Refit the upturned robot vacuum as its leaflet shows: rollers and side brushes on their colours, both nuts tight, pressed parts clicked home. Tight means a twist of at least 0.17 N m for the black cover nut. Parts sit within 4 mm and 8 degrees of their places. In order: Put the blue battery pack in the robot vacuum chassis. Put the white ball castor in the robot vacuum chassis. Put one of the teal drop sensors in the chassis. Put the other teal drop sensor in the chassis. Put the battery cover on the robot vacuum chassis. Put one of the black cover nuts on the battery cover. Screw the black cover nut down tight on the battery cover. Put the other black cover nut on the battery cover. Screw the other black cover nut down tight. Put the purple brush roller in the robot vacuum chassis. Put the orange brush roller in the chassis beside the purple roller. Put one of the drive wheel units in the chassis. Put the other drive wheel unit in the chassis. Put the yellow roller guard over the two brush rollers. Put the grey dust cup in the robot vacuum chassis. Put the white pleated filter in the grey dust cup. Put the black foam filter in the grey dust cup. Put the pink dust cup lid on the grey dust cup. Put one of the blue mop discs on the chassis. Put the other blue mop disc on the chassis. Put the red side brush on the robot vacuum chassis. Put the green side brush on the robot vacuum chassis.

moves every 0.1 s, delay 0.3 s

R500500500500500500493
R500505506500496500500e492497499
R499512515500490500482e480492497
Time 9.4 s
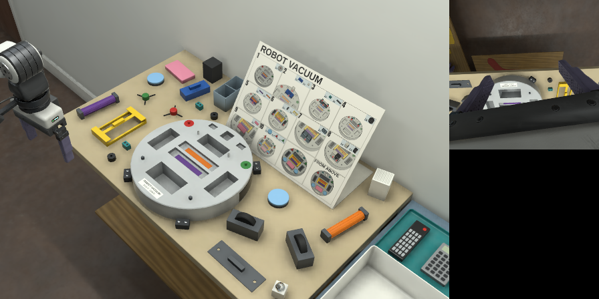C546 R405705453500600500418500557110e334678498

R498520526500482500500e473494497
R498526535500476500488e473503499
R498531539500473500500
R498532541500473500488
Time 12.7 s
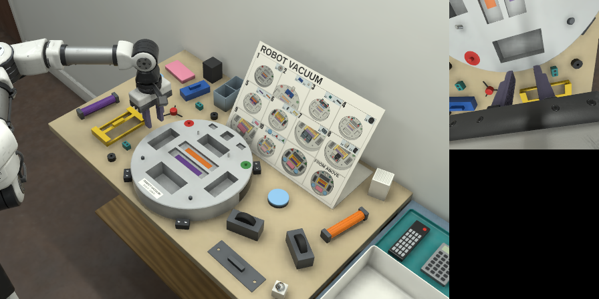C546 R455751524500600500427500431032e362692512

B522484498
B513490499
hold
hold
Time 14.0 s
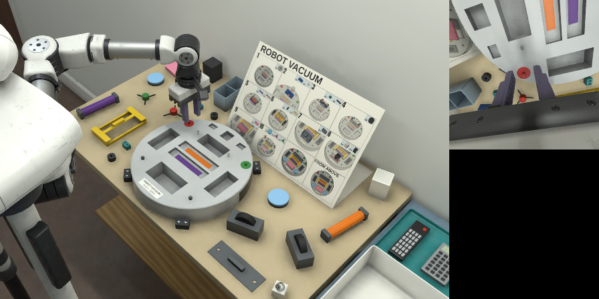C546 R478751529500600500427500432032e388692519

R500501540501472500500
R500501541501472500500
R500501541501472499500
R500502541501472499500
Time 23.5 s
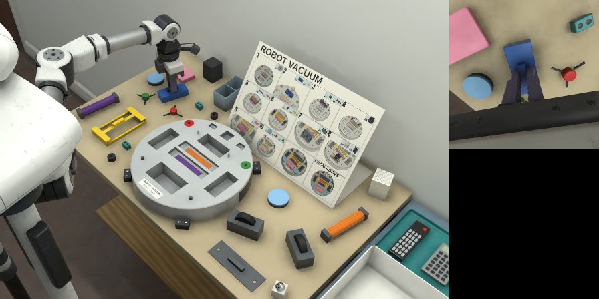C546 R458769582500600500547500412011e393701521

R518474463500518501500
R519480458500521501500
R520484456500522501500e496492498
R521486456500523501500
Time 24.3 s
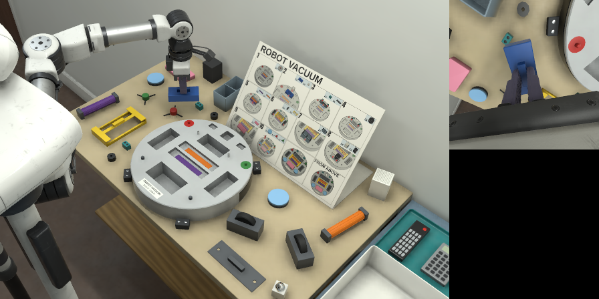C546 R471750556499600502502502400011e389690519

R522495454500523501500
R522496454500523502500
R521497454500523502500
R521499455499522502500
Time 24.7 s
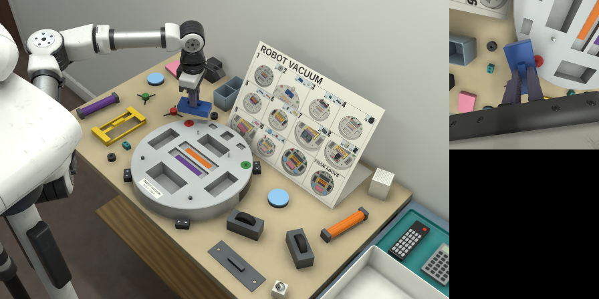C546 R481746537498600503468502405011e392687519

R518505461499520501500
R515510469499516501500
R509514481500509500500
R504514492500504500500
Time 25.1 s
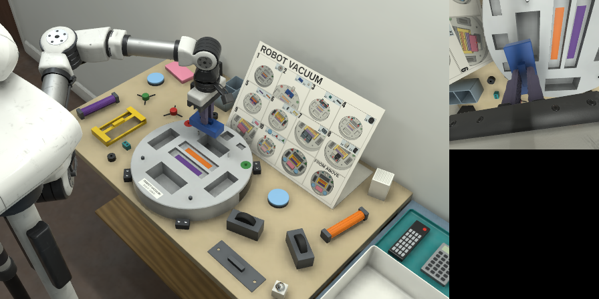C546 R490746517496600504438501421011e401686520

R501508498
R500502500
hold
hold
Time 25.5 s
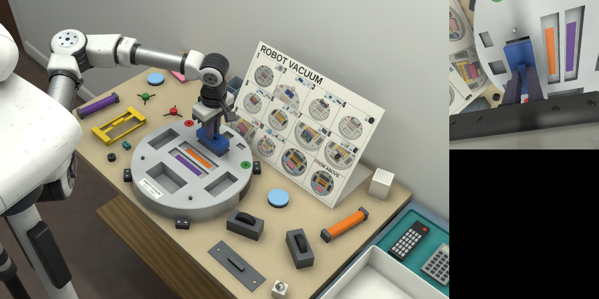C546 R494752511496600504429500430011e406688521

hold
R500501500
R500503500
R500504500
R500503501
R500503501
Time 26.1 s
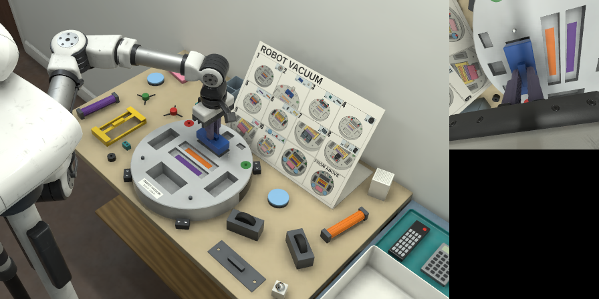C546 R494752511497600504429500430011e407689521

R500503500
R501503499
R502502498
R501502499
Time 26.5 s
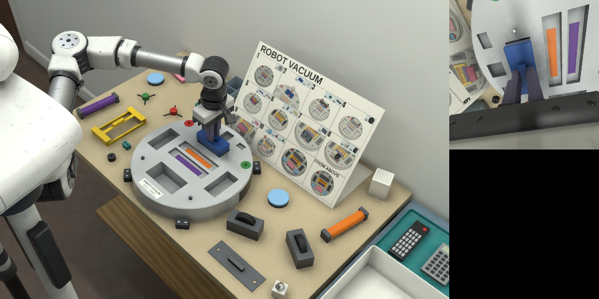C546 R494754511497600504429500430011e407689521

R500502500499500500500
R500503500498500499500
R500502500498500498500
R499502501497500498500
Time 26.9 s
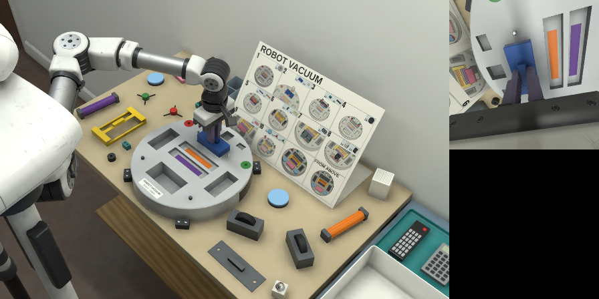C546 R494755511496600504429500430011e407690521

R499502501497500498500
R499503501
R500504500
R500505500
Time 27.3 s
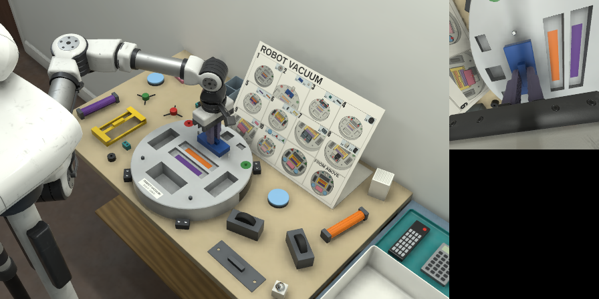C546 R494757511498600500429499430011e405692521

R500505500
R500505500
R500506500
R500506500
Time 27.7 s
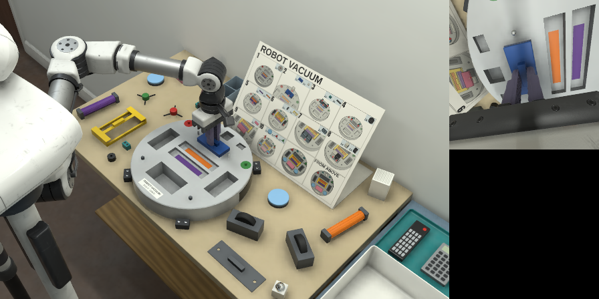C546 R494758511500600499429499430011e405693522

R500505500
R500505500
R500505500
R500505500
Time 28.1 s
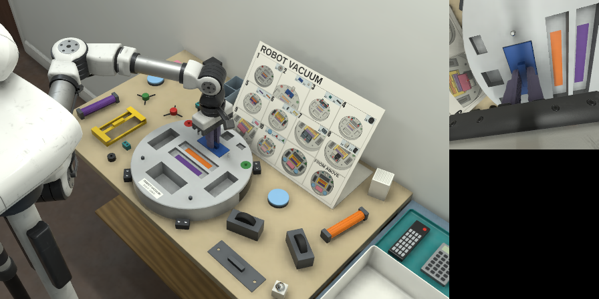C546 R494761511499600499429499430011e405695522

R500505500
R499505500
R499503500
hold
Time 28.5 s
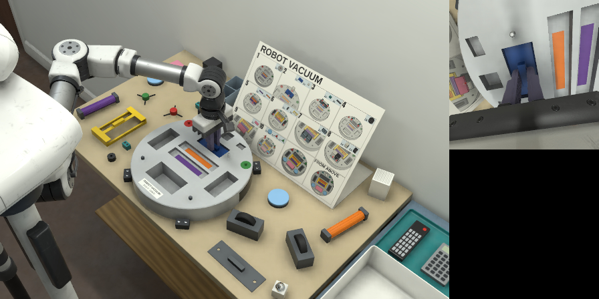C546 R494764511500600499429499430011e405696522

hold
R500500500
R500500500500500500510
R500500500500500500506
hold
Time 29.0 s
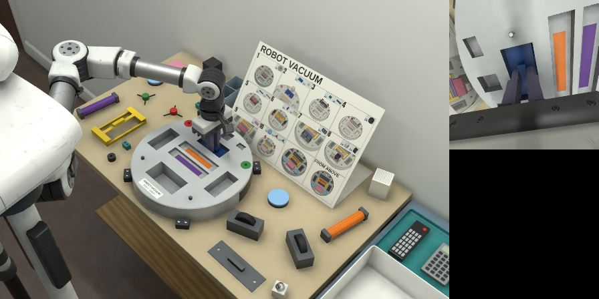C546 R494765511500600499429500429011e405697522

hold
R500498500
R500487500
R501475497
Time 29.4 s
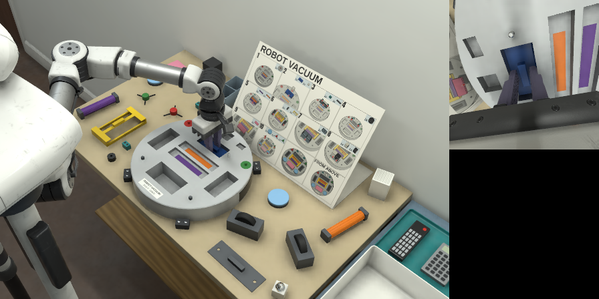C546 R494765511500600499429500429021e405697522

R505471484500499500500
R511475469500497500505e517488498
R516486458500496500500e525492498
R518497451500495500509e533497497
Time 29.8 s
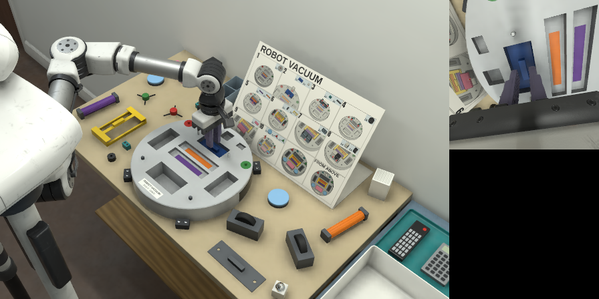C546 R494758510500600499429500429017e404694522

R519502448500495500500
R519503447500495500503
R519503447500495500500
R519502448500495500504
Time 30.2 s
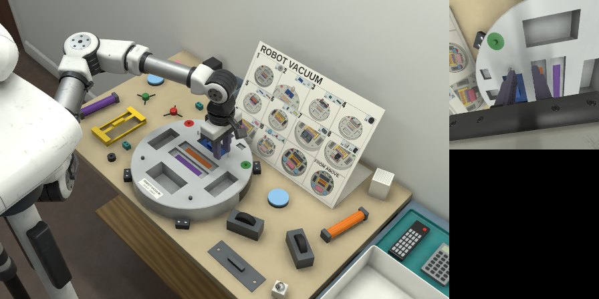C546 R501753491500600500434500425026e414690521

R519502448500496500500
R519502448499496500503
R520503448499495499500
R520503448500495499504
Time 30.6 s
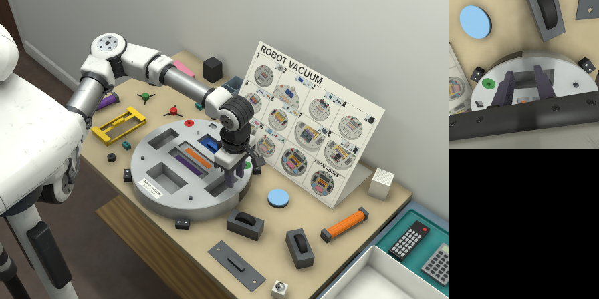C546 R510754469500600500440500420033e432689517

R519502448500495500500
R519501448500495500503
R519502448500495500500
R519502447500496499503
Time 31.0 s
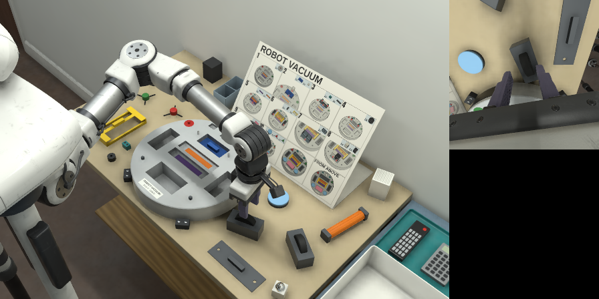C546 R519755446500600500446500416040e451688509

R519502447499496499500
R518502449499495499503
R517505454500495500500
R514508460500496500500
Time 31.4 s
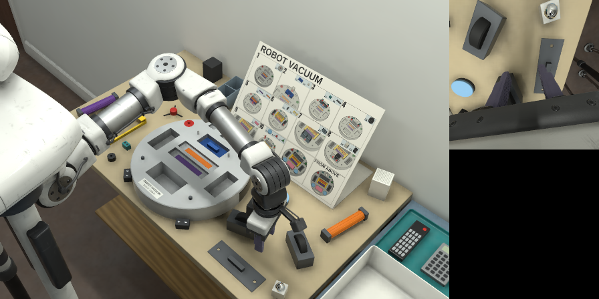C546 R527756423500600501452500412046e470688495

R510512473
R505513487
R502509496
hold
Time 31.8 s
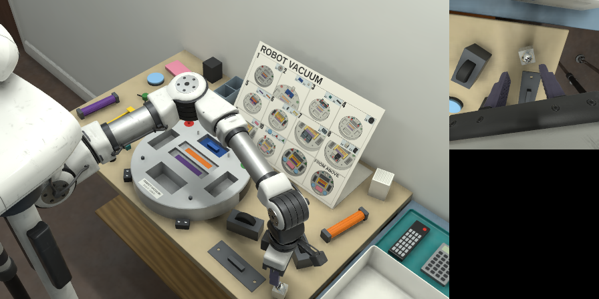C546 R534759405499600501458500409049e483689480

hold
hold
hold
R500507501
R499513502500500499500
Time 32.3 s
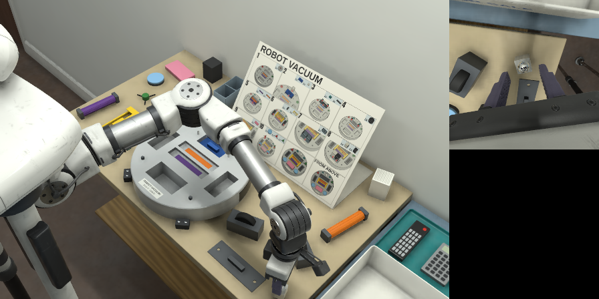C546 R535762403500600500458500409049e485692477

R499517502
R500518501
R500515500
R500511500
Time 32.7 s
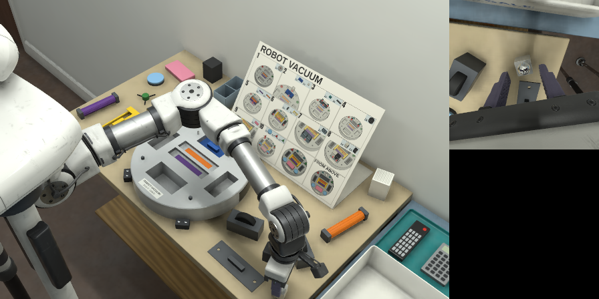C546 R535765403500600500458500409049e485693477

R500506500
hold
hold
R500500500500500500469
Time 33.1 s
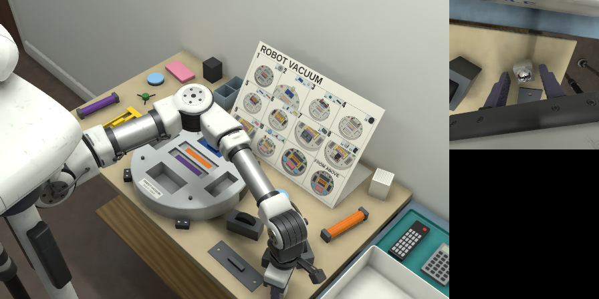C546 R535771404500600500458500409049e485696477

hold
hold
hold
hold
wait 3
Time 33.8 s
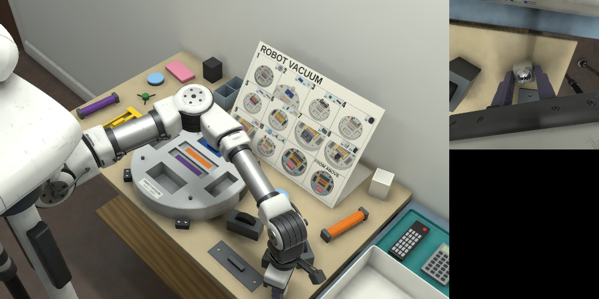C546 R535772403501600500458500409030e485696477

R500497500
R500487500
R499475503e496491505
R496469516500501500500
R492469532500503500500
R489474543500504501500
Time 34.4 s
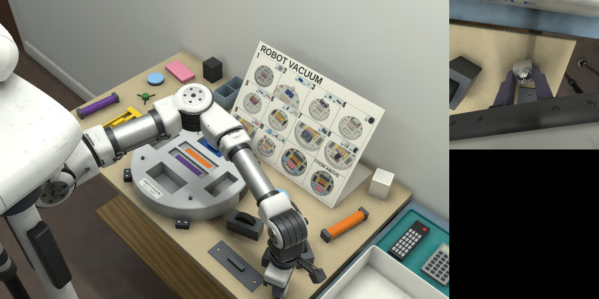C546 R535769404501600500458500409029e485695477

R488480548500504501500
R488485549500504501500
R487487550500504500500
R487490552500504500500
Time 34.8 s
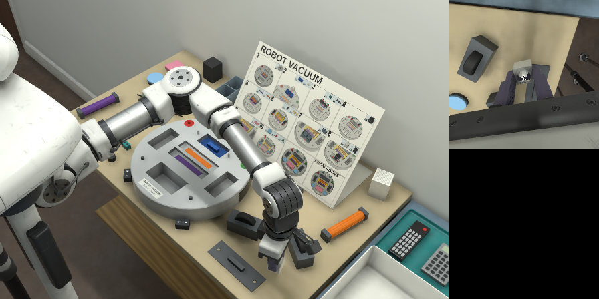C546 R532757415501600500454500411029e477689487

R487492552501504501500
R487495552501504501500
R487496552500504500500
R487497553500505500500
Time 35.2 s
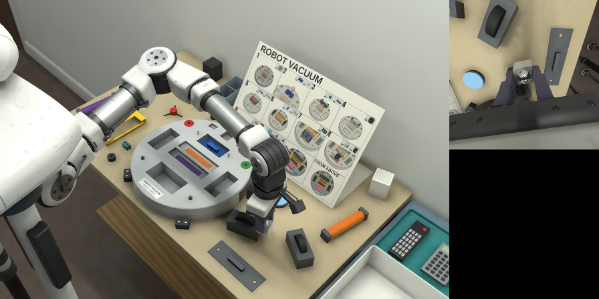C546 R526751437501600499449500414029e462686502

R487498553500505500500
R487498552501504501500
R487498552501504501500
R487498553500504500500
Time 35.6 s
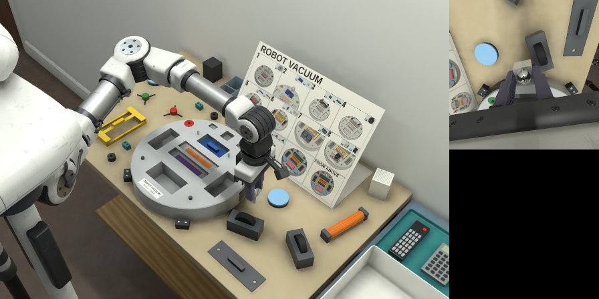C546 R520749460501600499443500418029e446686512

R487499553500504500500
R487499552501504500500
R487499552501505500500
R487499552500505500500
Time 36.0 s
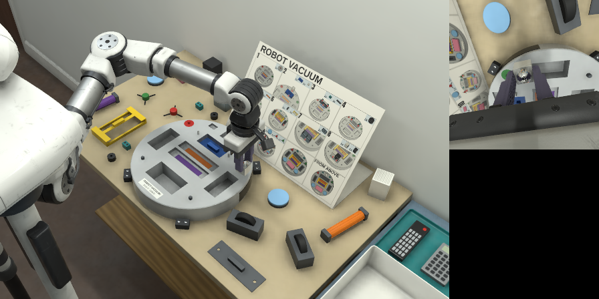C546 R514748482500600499438500422029e431687518

R488500551500504500500
R489506545501503500500
R491512536501503500500
R495516522
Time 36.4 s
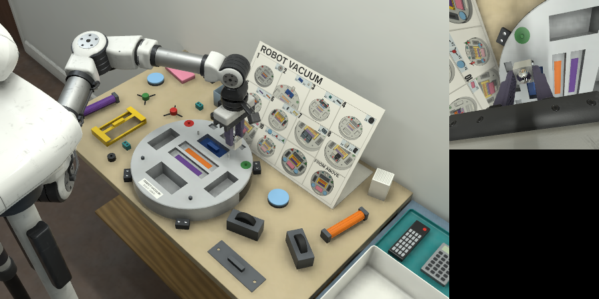C546 R508748505500600499433500426029e419689520

R498516509
R499510503
hold
hold
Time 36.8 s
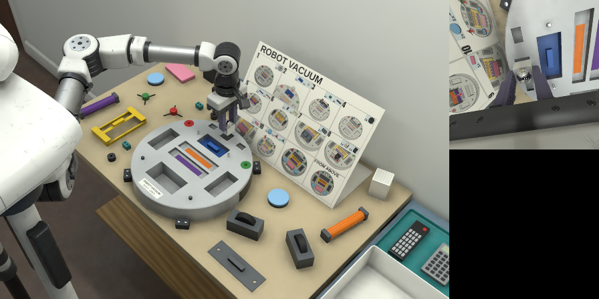C546 R504752520501600500430500429029e413692521

hold
R501501499
R501503499
R500504500499501500500
R500504500
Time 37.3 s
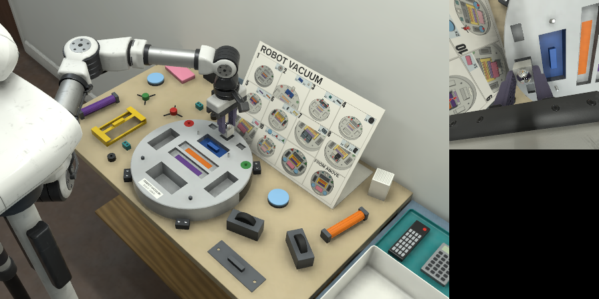C546 R503755521501600500430500429029e413693521

R500504500
R500505500e500507501
R500505500
R500505500
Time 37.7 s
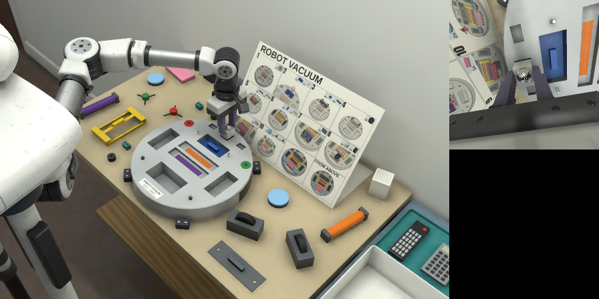C546 R503756521501600499429500430029e413694522

R500506500
R500506500
R500505500
R500505500
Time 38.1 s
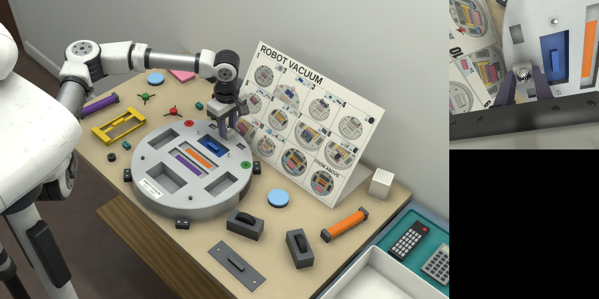C546 R504758521501600499429500430029e413697522

R500506500
R500506500
R500508500
R500511500
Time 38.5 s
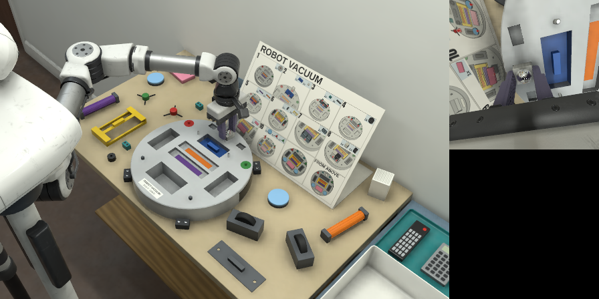C546 R504761521501600499429500430029e413698522

R500513500
R500515500
R501501501
R500501500
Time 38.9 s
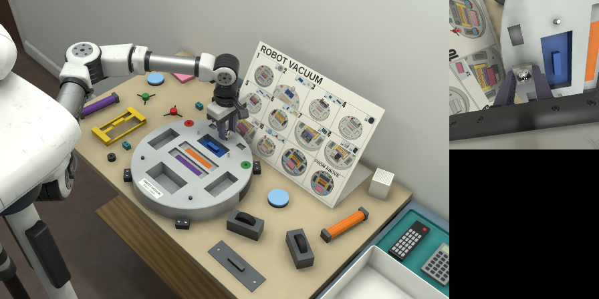C546 R503761521501600499429500430029e413698522

hold
hold
hold
hold
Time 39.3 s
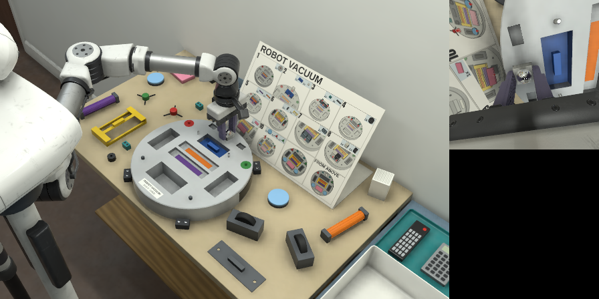C546 R504761521501600499429500430029e413698522

R500500499
hold
R500499499
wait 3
R500500499500500501510
R500500499500500501506
hold
R500500500
R500498501
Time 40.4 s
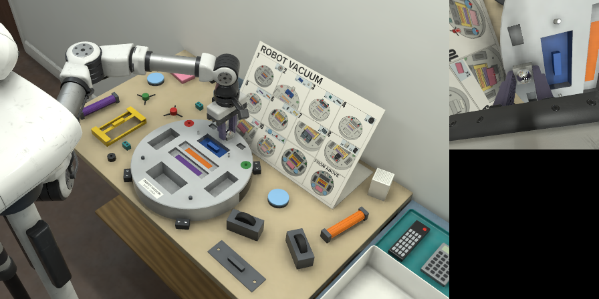C546 R504761521501600499429500430029e413698522

R500488500
R499477502
R493473514
R486477528500501500500
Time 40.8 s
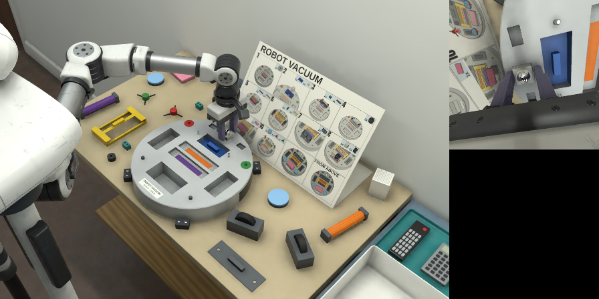C546 R504761521500600499429500430035e414697522

R481488539
R479499546500501500500
R478504548500502501500
R478505548
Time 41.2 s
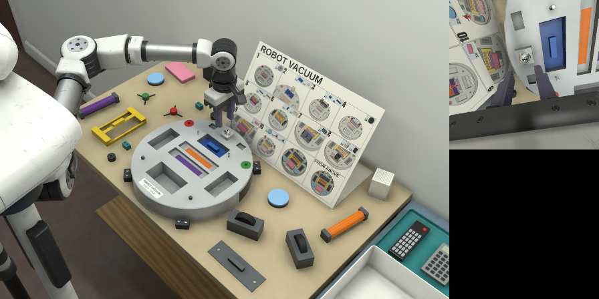C546 R500751527500600499429500430035e411693521

R478504548501502500500
R478504547
R480507542500501500500
R483510535
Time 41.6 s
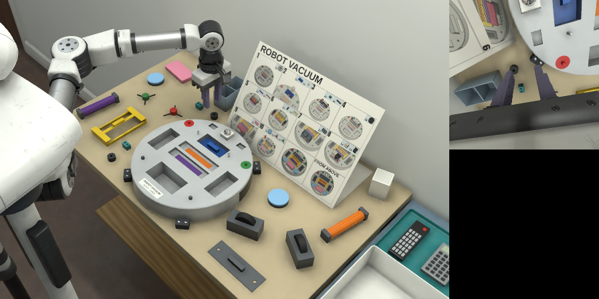C546 R491751547499600499427499432035e405694522

R490513523501501500500
R495513511
R498509503
R499503501
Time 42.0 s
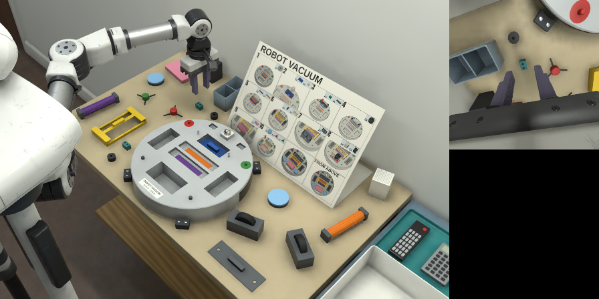C546 R482754565500600499426499433035e403696522

hold
hold
R501507499
R502515499
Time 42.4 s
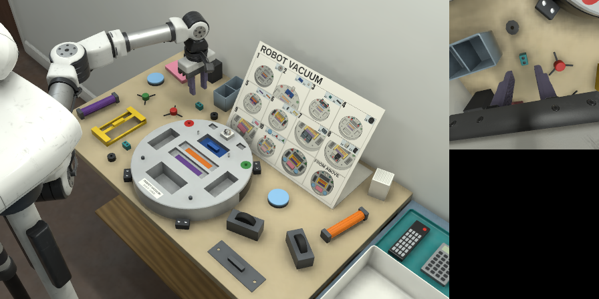C546 R480758568500600500425500433035e403698522

R501521499
R500523500
R500523501
R500521500
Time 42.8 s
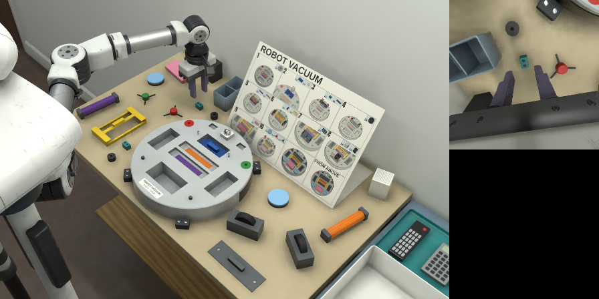C546 R481762567500600500425500433035e403699522

R500517500
R500511500
R500506500
hold
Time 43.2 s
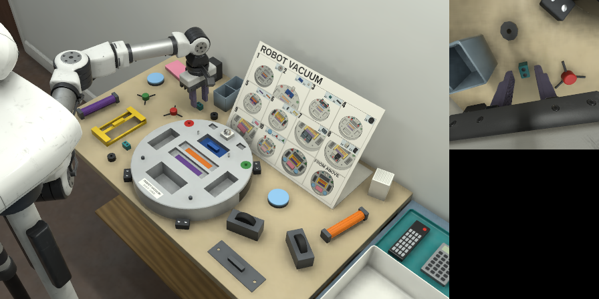C546 R481772567500600500425499433035e404704522

hold
R500500500500500500472
hold
hold
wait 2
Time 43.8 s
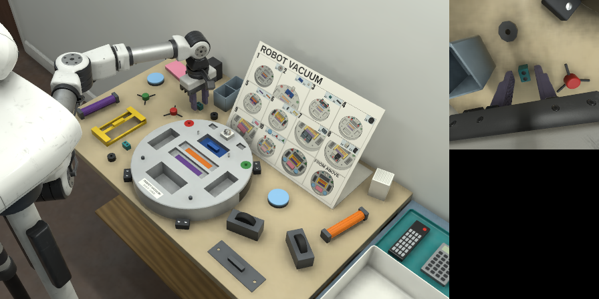C546 R481774567500600500425500433035e404706522

hold
R500498500
R500487499
R501475495
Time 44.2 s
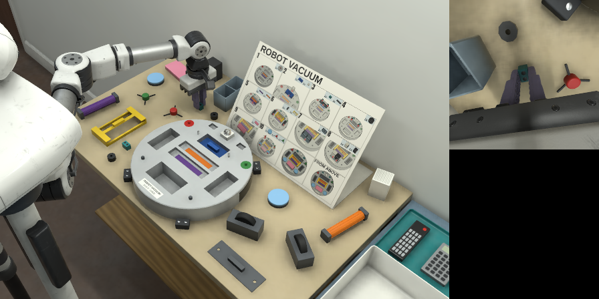C546 R481774567500600500425500433015e404706522

R505468482500499500500
R510467469
R513469460500498501500
R514472456
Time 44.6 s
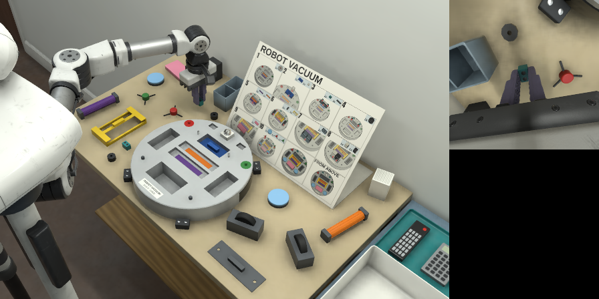C546 R481767566500600500426500433015e403703522

R515477453499498500500e501490499
R515483453
R513496458499498500500
R511508465
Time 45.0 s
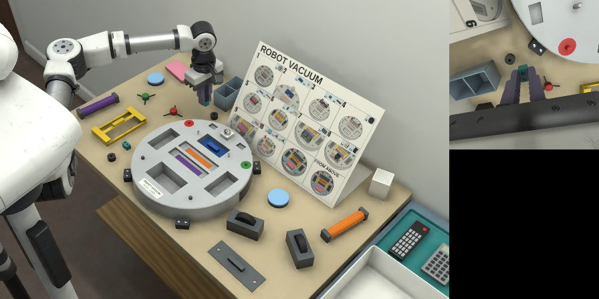C546 R487754548499600501427500431015e402695522

R507515479
R503516491
R501510498
hold
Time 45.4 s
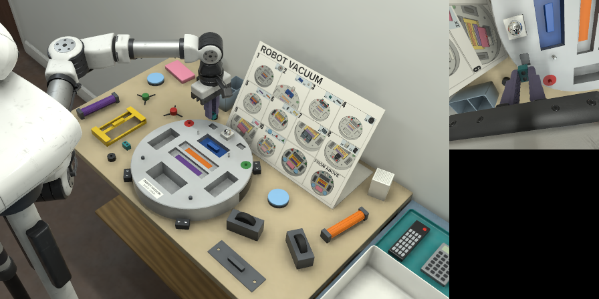C546 R493753532499600500429500430015e403694522

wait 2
R500501500
R500503500500499500500
R500504500
R500504500
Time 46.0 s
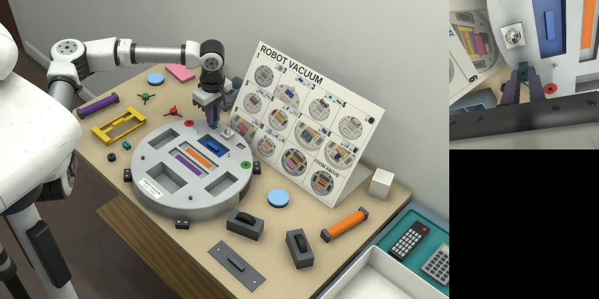C546 R493757531499600500429499430015e404696522

R500504500500500499500
R500505500
R499506500
R500506500
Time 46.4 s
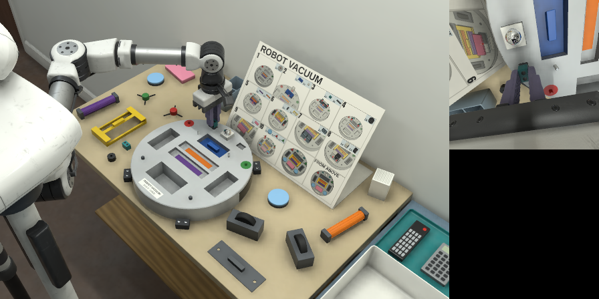C546 R493758531499600500429499429015e404696522

R500506500
R500506500
R500507500
R500509500
